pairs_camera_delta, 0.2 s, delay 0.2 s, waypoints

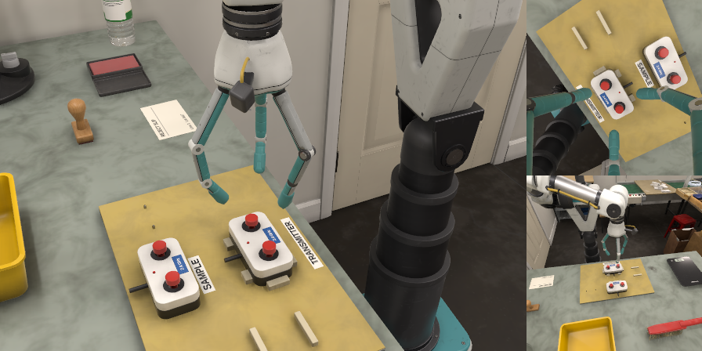R -10 13 707, 0 79 61, -81 -36 47, 70, tips 0 -42 200, 35 21 200, -36 20 200. Camera 587, -1 -79 -61

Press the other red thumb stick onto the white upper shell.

position x=+17 y=+54 z=+28 rotation rx=+0.1 ry=+0.4 rz=-0.6 grip=-26 thumb thumb_x=+0 thumb_y=+15 thumb_z=+0 index index_x=-11 index_y=-6 index_z=+0 middle middle_x=+11 middle_y=-7 middle_z=+0
